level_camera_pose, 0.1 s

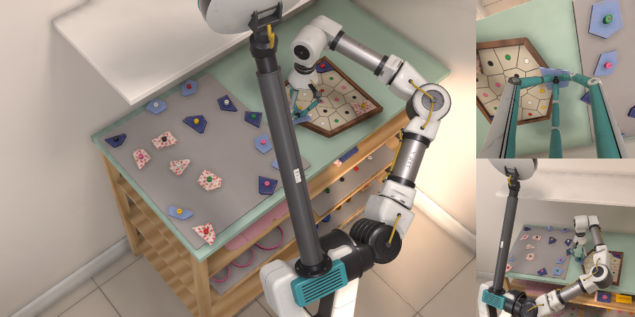R 189 1384 1157, 0 100 0, -100 0 8, 10, tips 0 -11 199, 10 6 199, -10 6 199. Base. Camera 1445, 0 81 58, 100 0 0
R547846539500600500400500508010t500500500i500500500m500500500 B500500500

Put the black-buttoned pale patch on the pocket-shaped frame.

R565846550501600500401501512000t500507498i491494496m509494496
